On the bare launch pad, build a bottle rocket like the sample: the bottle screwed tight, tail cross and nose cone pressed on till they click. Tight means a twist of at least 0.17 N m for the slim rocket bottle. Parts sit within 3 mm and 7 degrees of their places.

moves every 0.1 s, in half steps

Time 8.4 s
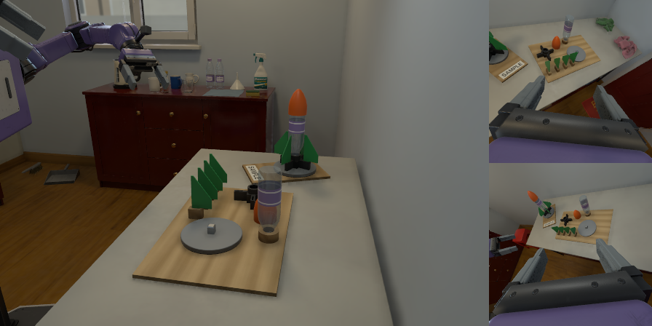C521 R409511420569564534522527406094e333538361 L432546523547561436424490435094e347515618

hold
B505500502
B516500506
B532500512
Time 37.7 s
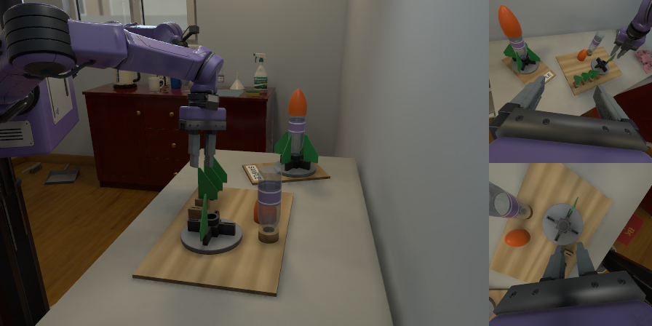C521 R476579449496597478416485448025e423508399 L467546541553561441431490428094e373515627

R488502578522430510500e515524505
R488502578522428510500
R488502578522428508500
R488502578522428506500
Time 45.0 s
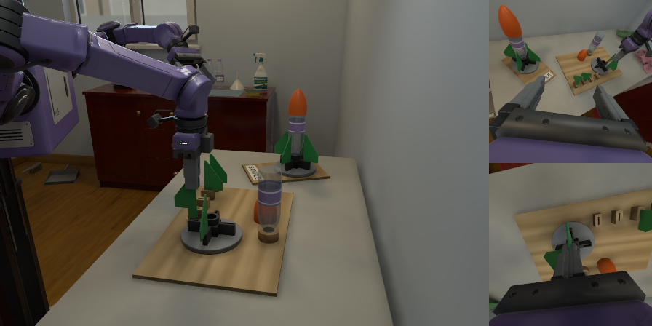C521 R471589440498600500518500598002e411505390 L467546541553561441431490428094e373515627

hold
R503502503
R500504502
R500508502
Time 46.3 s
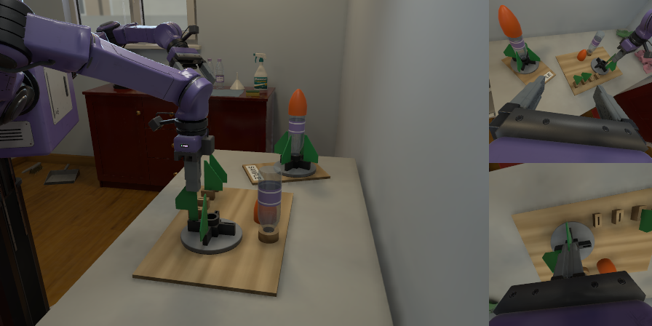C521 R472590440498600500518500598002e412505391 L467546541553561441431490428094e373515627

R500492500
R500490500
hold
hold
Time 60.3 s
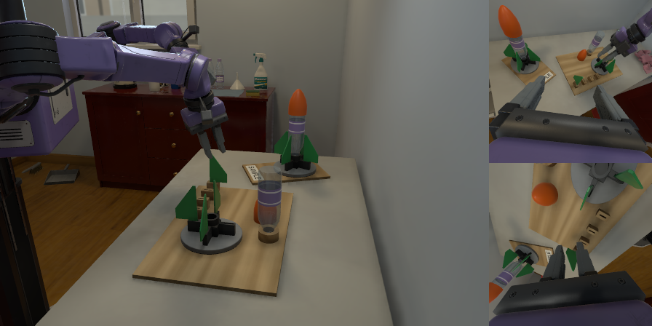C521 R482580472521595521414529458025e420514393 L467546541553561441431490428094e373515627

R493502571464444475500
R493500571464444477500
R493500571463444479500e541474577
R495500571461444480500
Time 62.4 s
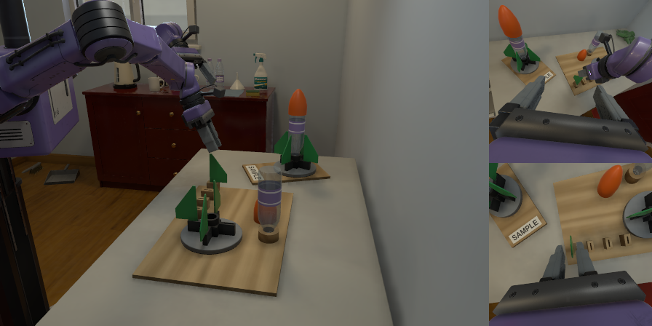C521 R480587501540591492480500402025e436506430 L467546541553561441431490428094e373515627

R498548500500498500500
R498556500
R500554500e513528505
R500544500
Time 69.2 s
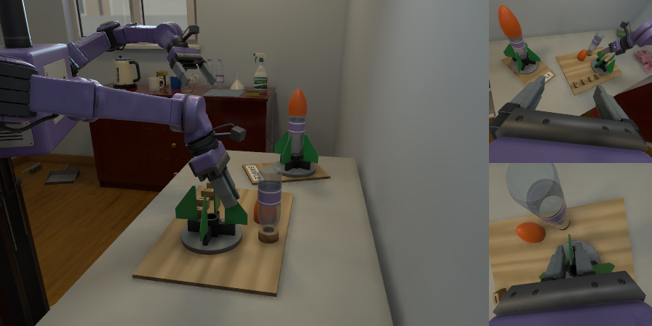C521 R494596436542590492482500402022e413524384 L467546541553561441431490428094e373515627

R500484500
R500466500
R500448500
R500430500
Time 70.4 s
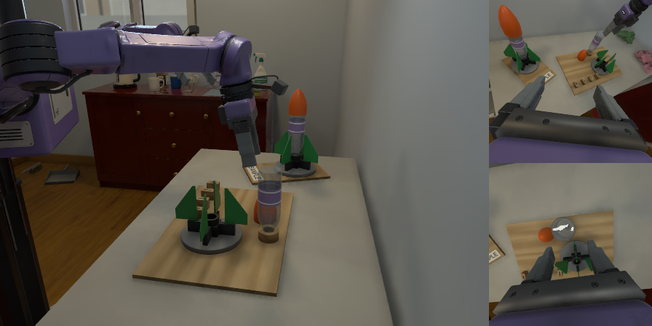C521 R506570436517598496487498401064e422513395 L467546541553561441431490428094e373515627

R561484507508492537504
R546502506506494527500
R534518505504496520500
R519528502
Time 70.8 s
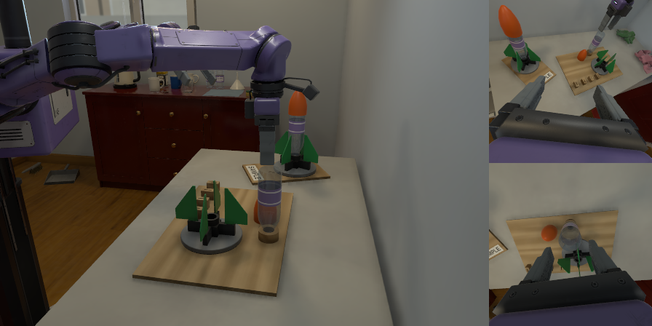C521 R513571437501600500491500400068e432514410 L467546541553561441431490428094e373515627

R510526500501498506500
R504518499
hold
hold
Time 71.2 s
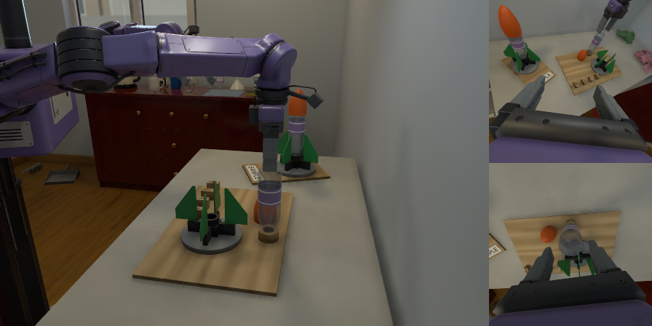C521 R514574437500600500492500400068e434516412 L467546541553561441431490428094e373515627

hold
R500508498500500498497
R500520498
R500540498500502500497
R500558498500502500500e505524493
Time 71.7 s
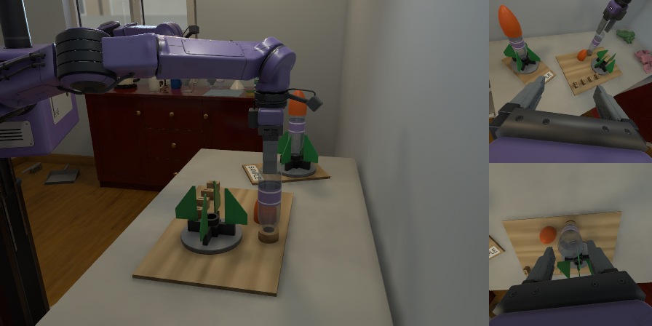C521 R514576437500600500492500400062e434517412 L467546541553561441431490428094e373515627

R500566498e507530492
R500564500
R500552500
R500540500
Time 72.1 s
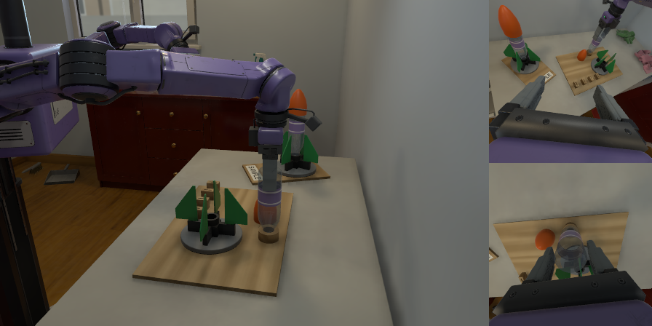C521 R514586437500600500491500400062e435521411 L467546541553561441431490428094e373515627

R500524500500500500497
hold
hold
hold
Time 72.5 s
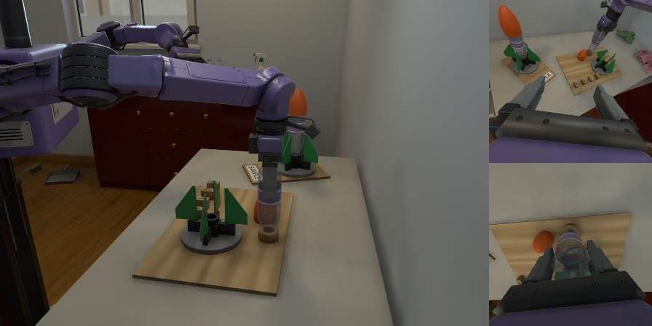C521 R514589437500600500491500400062e435523411 L467546541553561441431490428094e373515627

hold
hold
R500498500500500500497
hold
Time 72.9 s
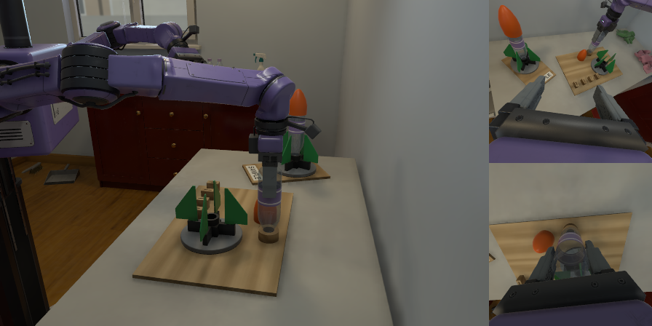C521 R514589437500600500491500400056e435523411 L467546541553561441431490428094e373515627

R500498500500500500497
hold
R500500500500500500497
hold
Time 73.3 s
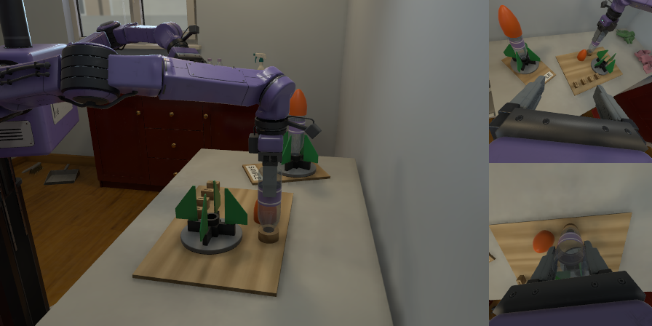C521 R514589437500600500491500400051e435523411 L467546541553561441431490428094e373515627

R500500500500500500497
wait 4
R498492498
R500482498
R500462500
R500442500
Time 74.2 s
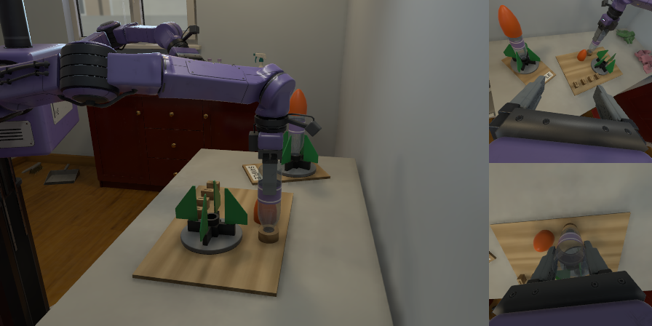C521 R514587437500600500491500400051e435522411 L467546541553561441431490428094e373515627

R496416501500496500500
R492396500500492500500
R482382502500484500500
R470378502500474500500e476458485
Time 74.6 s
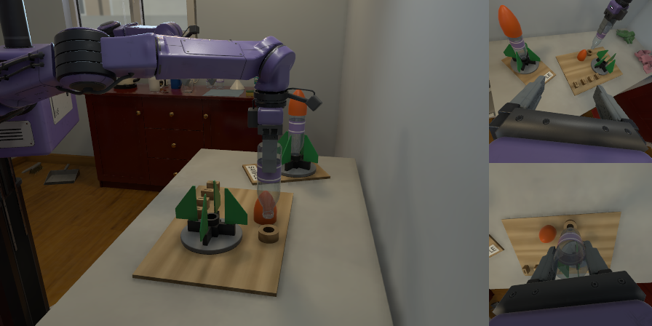C521 R514573437500600500494500400051e433516411 L467546541553561441431490428094e373515627

R458392503500464500500
R451410500500456500500
R447434501500452500500
R445452500500450500500
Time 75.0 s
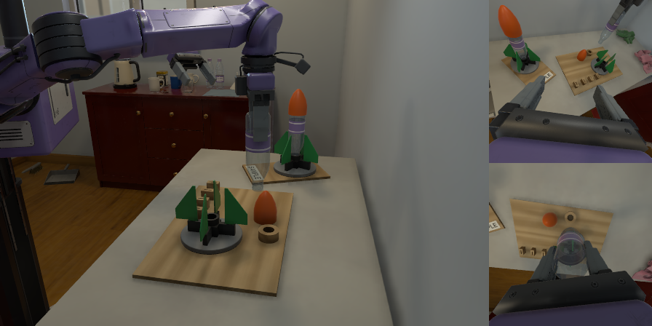C521 R507557437501600500515500401051e429510406 L467546541553561441431490428094e373515627

R443468502500450502500
R443478502500448502500
R443486502498448502500
R445490501500450500500
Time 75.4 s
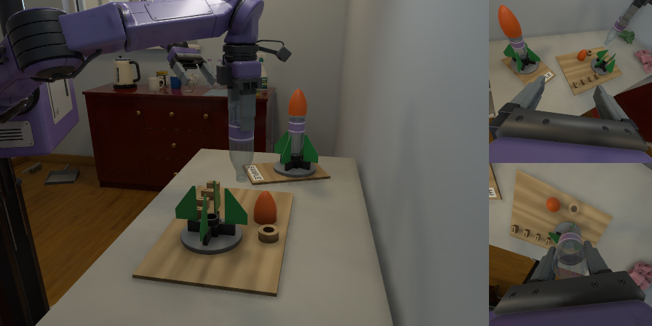C521 R498552437501600500542500409051e423510399 L467546541553561441431490428094e373515627

R445492501500450500500
R445492501500450502500
R443496502500450502500
R445504501500450502500
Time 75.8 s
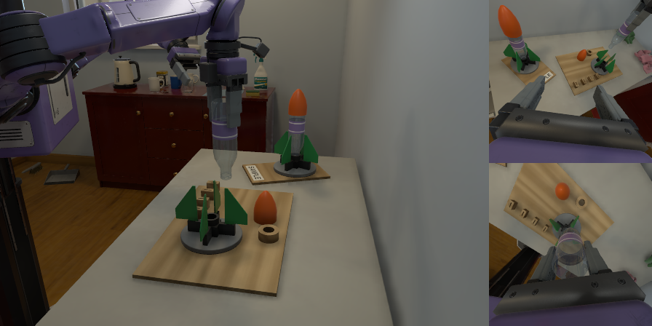C521 R489551438500600500565500424051e419511394 L467546541553561441431490428094e373515627

R451522502500456500500
R459544501500464500500
R471572500500476502500e490542473
R484590499500486502500e495546478
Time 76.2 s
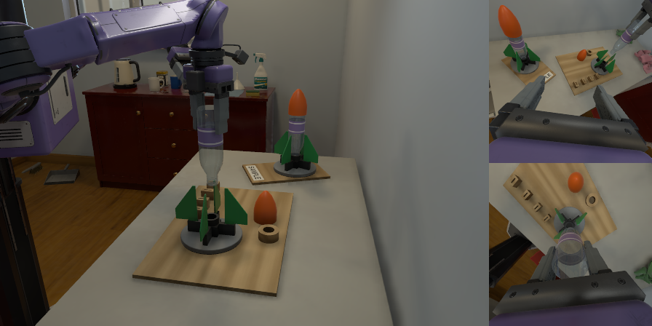C521 R482557438501600500580500440051e415515388 L467546541553561441431490428094e373515627

R492594500
R498586500
R498564500
R498544502
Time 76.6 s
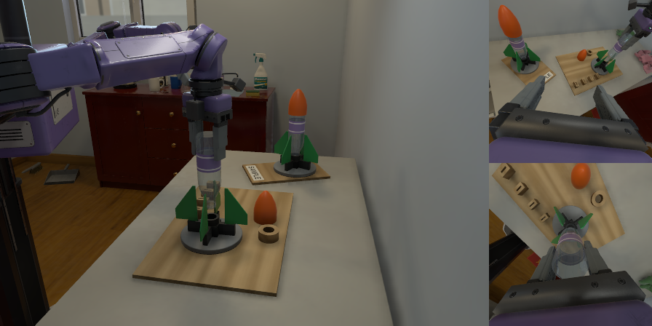C521 R481571438500600500582500442051e415521386 L467546541553561441431490428094e373515627

R498524500
hold
hold
R500500500
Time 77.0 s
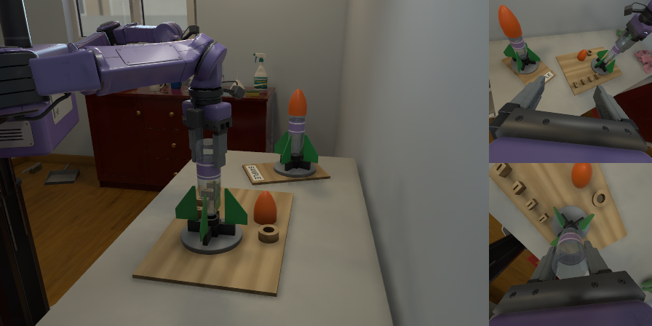C521 R481574438500600500582500442051e415522386 L467546541553561441431490428094e373515627

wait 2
R502506500
R502512500
R502520500
R500524500
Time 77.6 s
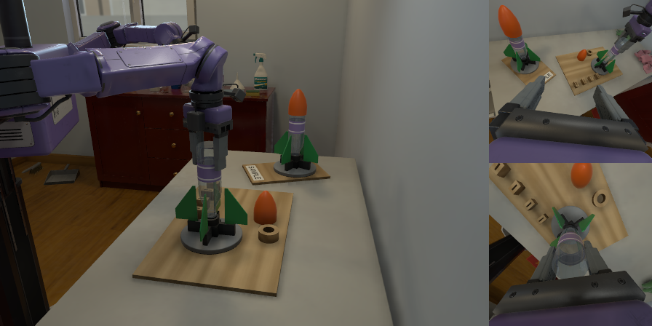C521 R481576438500600500582500442051e415522386 L467546541553561441431490428094e373515627

R500526500
R500522500500504500500
R500514500500524500500
R500506500500554500500
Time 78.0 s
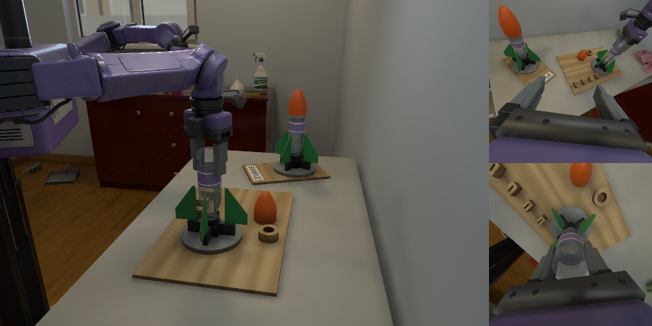C521 R481578438500600500578500438051e416523386 L467546541553561441431490428094e373515627

R500506500500590500500
R502506500500616500500e498492500
R502504500500634500500
R500504500500642500500
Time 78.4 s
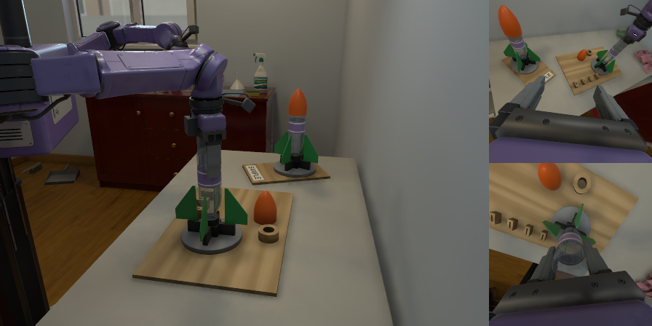C521 R481578438500600500529500404051e415522386 L467546541553561441431490428094e373515627

R500504498500644500500
R500504500500644500500
R500504500500644500500e499482504
R500504500500644500500
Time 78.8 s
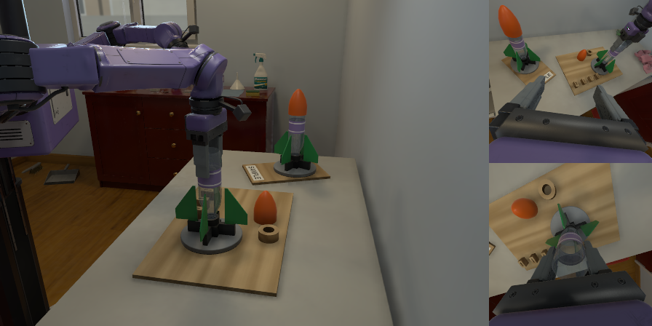C521 R481579438500600500454500411051e415518387 L467546541553561441431490428094e373515627

R500504500500644500500
R500504500500644500500
R500504500500646502500e498476509
R500504500500646500500
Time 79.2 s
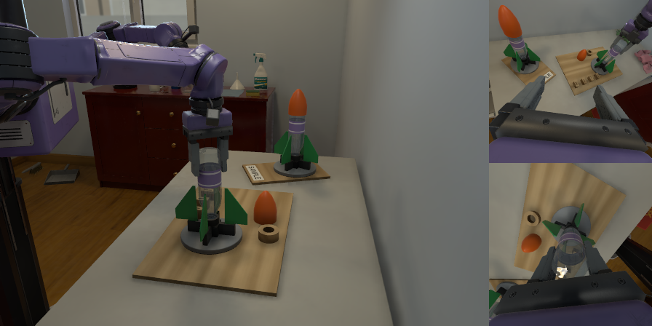C521 R481579438500600500405500469051e415514388 L467546541553561441431490428094e373515627

R500504500500646500500
R500504500500644500500e499472513
R502502500500644500500
R502502500500644500500
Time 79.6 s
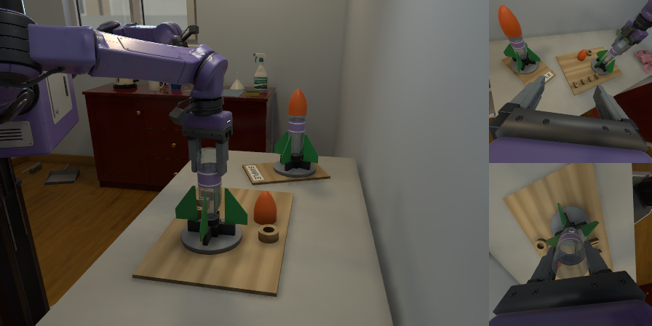C521 R481579438500600500411500545051e414510390 L467546541553561441431490428094e373515627

R502502500500644500500e497466517
R500502500500644500500
R500502500500644500500
R500502500500644500500e495460524
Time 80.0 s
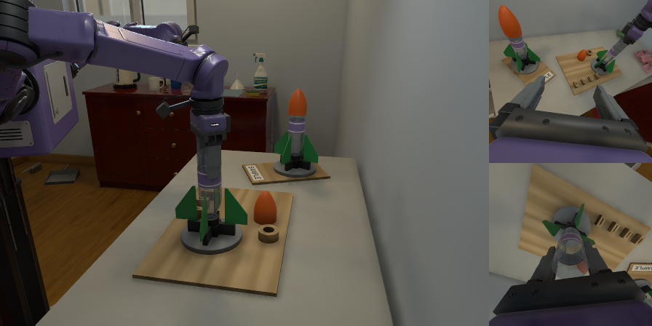C521 R481579438500600500469500595051e414504393 L467546541553561441431490428094e373515627

R500502500500644500500
R500502500500642500500
R500502500500642500500e496454538
R500502500500642500500
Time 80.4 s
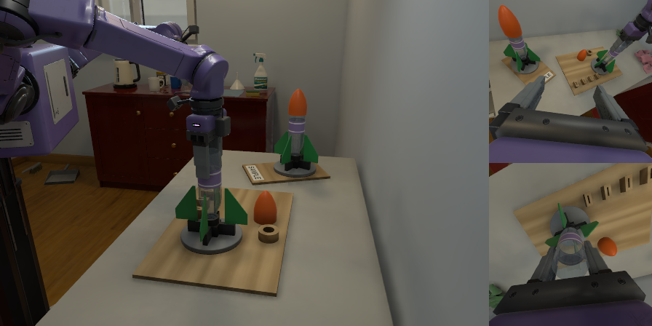C521 R481579438500600500545500589051e413497398 L467546541553561441431490428094e373515627

R502500500500644500500e497454544
R502500500500640500500
R502500498500626500500
R500500498500604500500e497466544
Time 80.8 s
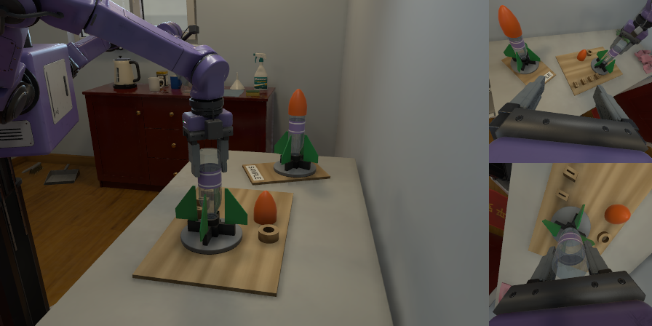C521 R481579438500600500593500536051e412490405 L467546541553561441431490428094e373515627

R500500498498568500500
R500500500498536500500
hold
hold
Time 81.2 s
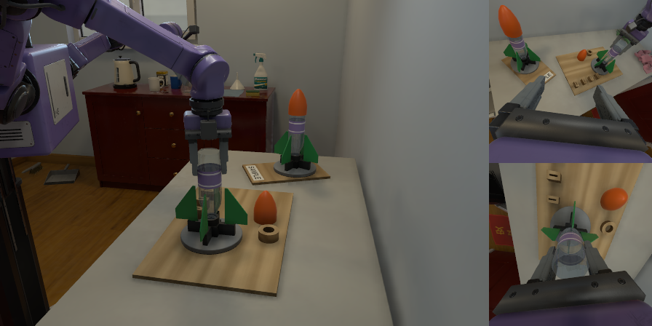C521 R481579438500600500599500514051e412487409 L467546541553561441431490428094e373515627

hold
hold
R500500498500500500510
hold
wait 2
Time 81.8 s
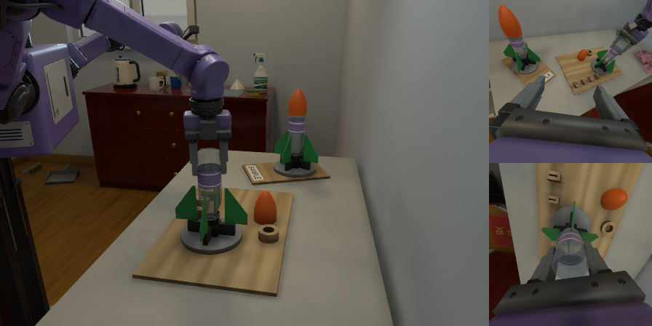C521 R481579438500600500599500514051e412487409 L467546541553561441431490428094e373515627

hold
R500500500
R500500500500486500500
R500500502500462500500
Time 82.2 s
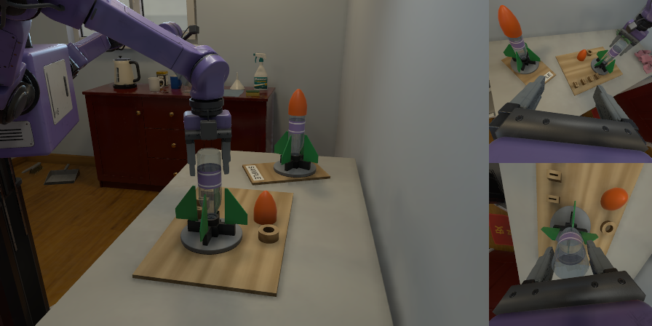C521 R481579438500600500599500517061e412487409 L467546541553561441431490428094e373515627

R500500500500428500500e503526467
R500500500500396500500
R500500498500374500500e505546448
R500500500500362500500
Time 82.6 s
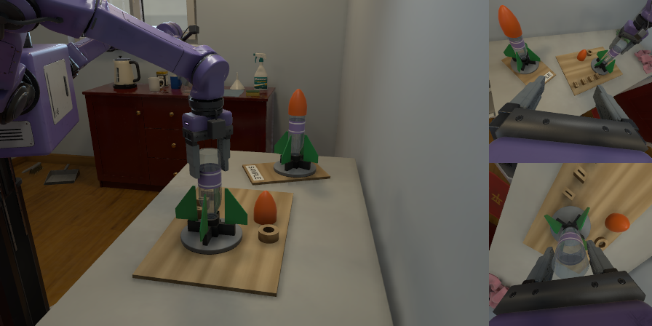C521 R481579438500600500576500566061e412491403 L467546541553561441431490428094e373515627

R500500500500360500500e506552452
R500500500500358500500
R500500500500358500500e504552460
R500500500500358500500
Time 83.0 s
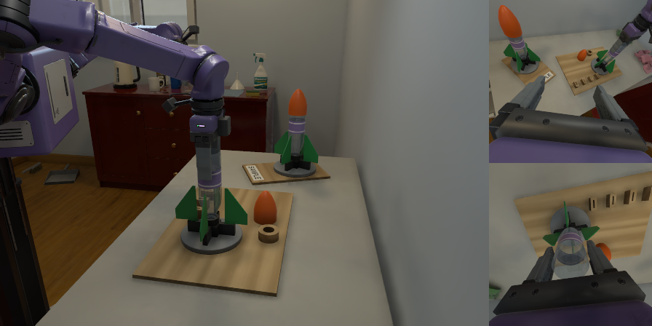C521 R481579438500600500508500600061e413499396 L467546541553561441431490428094e373515627

R500500500500358500500
R500500500500358500500e504544472
R500500500500358500500
R500500500500358500500
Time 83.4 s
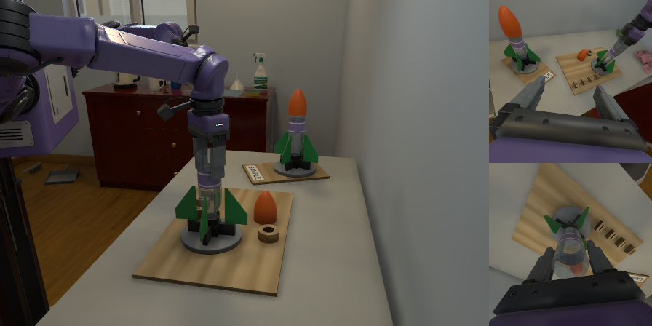C521 R481579438500600500436500577061e414506391 L467546541553561441431490428094e373515627

R500500498500356500500
R500500500500356500500e503536483
R500500500500356500500
R500500500500358500500
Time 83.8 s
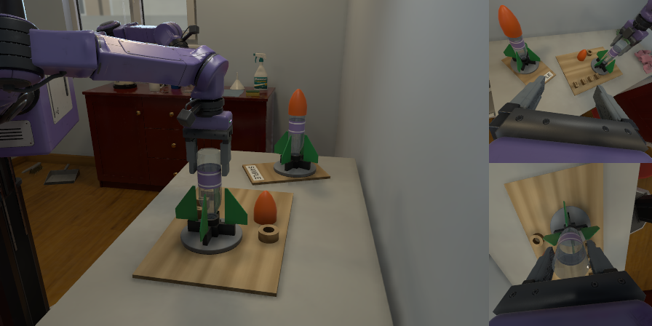C521 R481579438500600500400500509061e414512389 L467546541553561441431490428094e373515627

R500500500500358500500
R500500500500358500500e502530489
R500498500502358500500
R500500500500358500500
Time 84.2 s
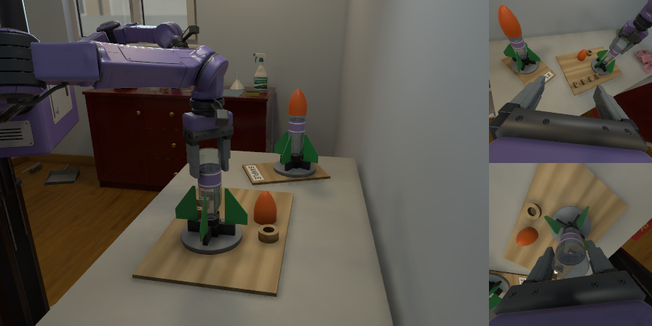C521 R481579438500600500423500437061e415516387 L467546541553561441431490428094e373515627

R500500498500358500500
R500500500500356500500
R500500500500356500500
R500500500500356500500e501524494
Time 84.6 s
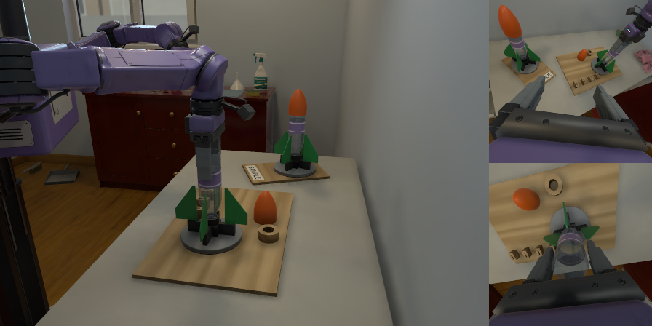C521 R481579438500600500490500401061e415519387 L467546541553561441431490428094e373515627

R500500500500358500500
R500500500500358500500
R500500500500366500500
R500500500500382500500
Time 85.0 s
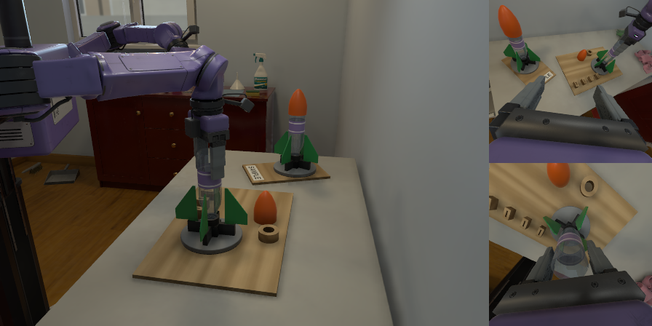C521 R482579438500600500561500421061e416522386 L467546541553561441431490428094e373515627

R500500500502414500500
R500500500502448500500
hold
hold
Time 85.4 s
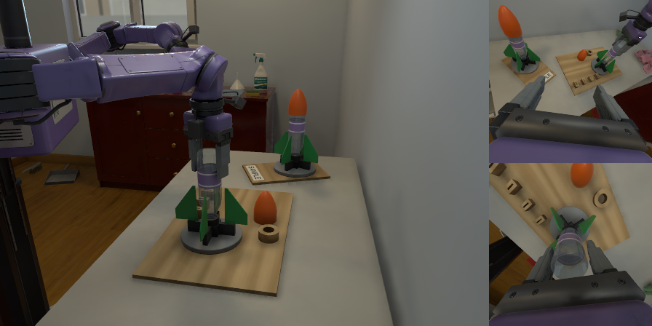C521 R482579438500600500582500443061e415523386 L467546541553561441431490428094e373515627

R498500500500500500497
hold
R498498500500500500497
R500498500
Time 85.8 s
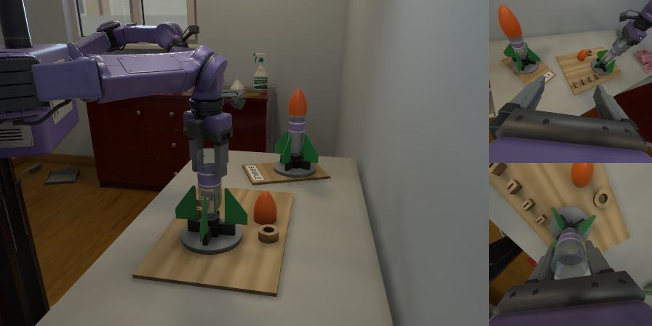C521 R481579438500600500582500443056e415523386 L467546541553561441431490428094e373515627

R500500500500500500497
R500500500
R500500500500500500497
hold
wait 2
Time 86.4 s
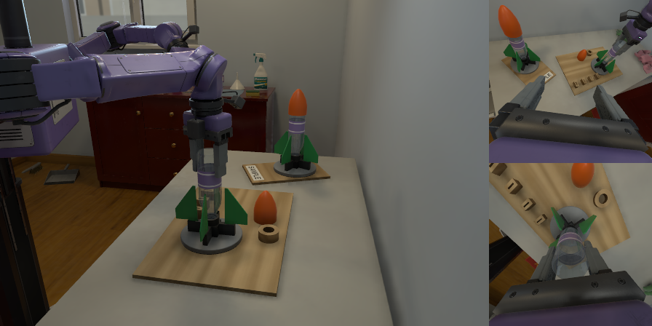C521 R481579438500600500582500443052e415523386 L467546541553561441431490428094e373515627

hold
R500502500
R500504500500514500500
R500504500500538500500
R500504500500572500500e502500502
R502504500500604502500
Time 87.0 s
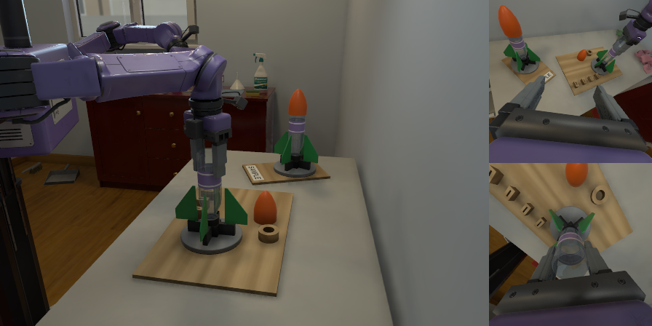C521 R481579438501600500572500431052e415523386 L467546541553561441431490428094e373515627

R502504500500624502500
R500504500500636502500
R500502500500640500500
R502502500500642500500
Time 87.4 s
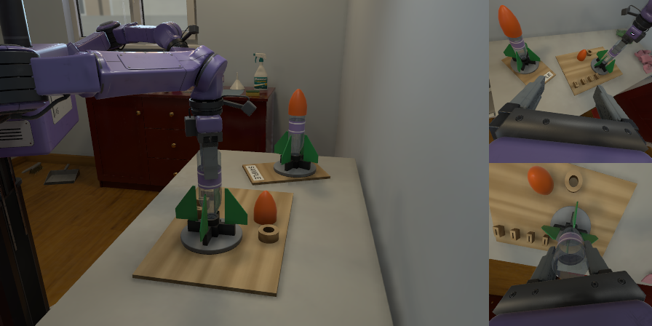C521 R481579438500600500512500401052e415521386 L467546541553561441431490428094e373515627

R502502500500642500500e499482504
R502502500500640502500
R502502500500640502500
R502502500500640502500
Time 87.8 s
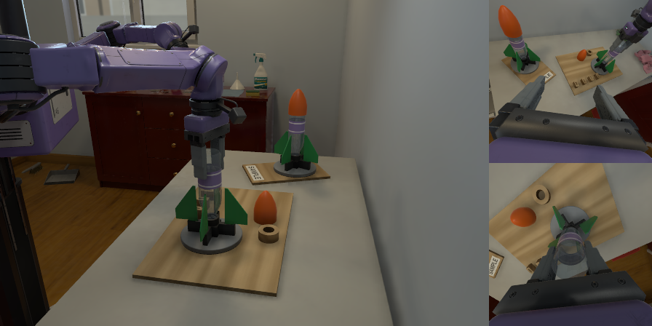C521 R481579438500600500440500420052e415518387 L467546541553561441431490428094e373515627

R500502498500642500500e497480507
R500502498500642500500
R500502498500642500500
R502502500500640500500e498474511
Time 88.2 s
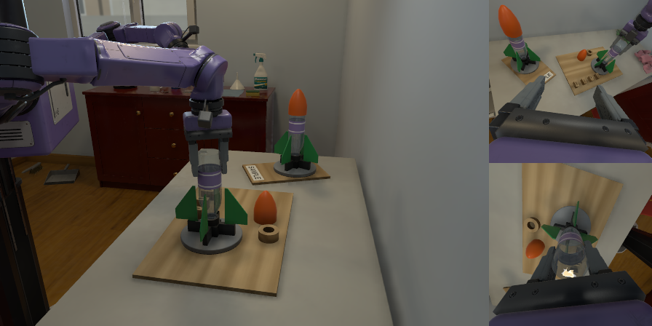C521 R481579438500600500401500485052e414514388 L467546541553561441431490428094e373515627

R500500500500640500500
R500500500500640500500
R500500500500640500500e499472513
R500500500500640500500
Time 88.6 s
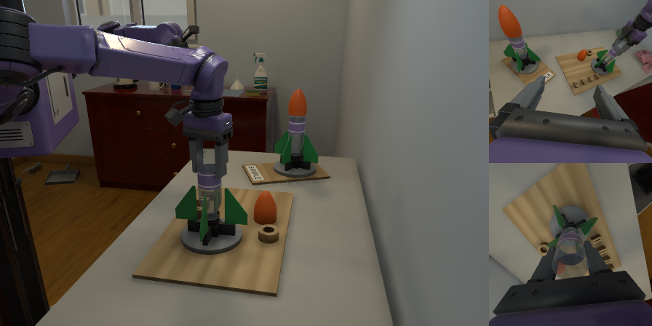C521 R481579438500600500418500558052e414509390 L467546541553561441431490428094e373515627

R500500500500640500500
R500500498500640500500
R500500500500632500500e497462523
R500500500500616500500
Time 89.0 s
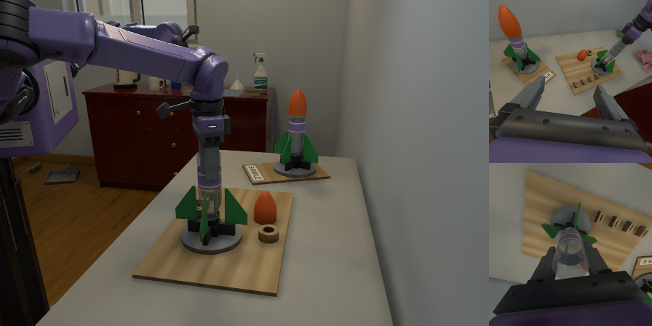C521 R481580438500600500480500598052e413503393 L467546541553561441431490428094e373515627

R502500500500588500500
hold
R500498500500524500500
hold
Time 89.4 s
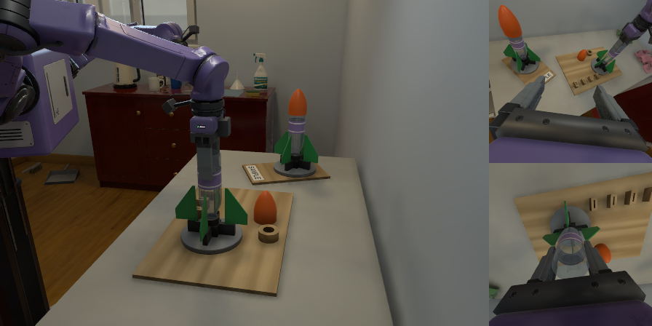C521 R481580438500600500517500599052e413500396 L467546541553561441431490428094e373515627

hold
R500498500500502500497
hold
R500500500500502500519
